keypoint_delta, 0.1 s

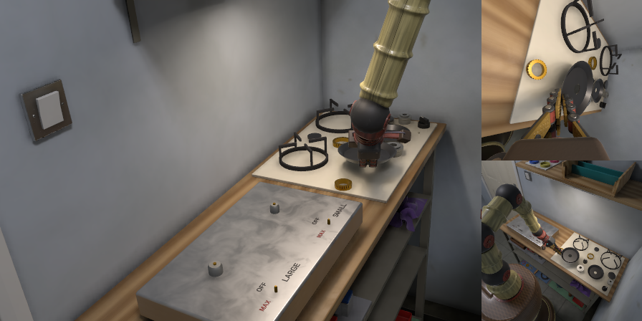R 277 618 1219, 14 73 67, 14 -68 72, 2. Base. Camera 699, -4 43 90, 100 10 0

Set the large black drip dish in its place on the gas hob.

R490478479496493510493498503 B500500500
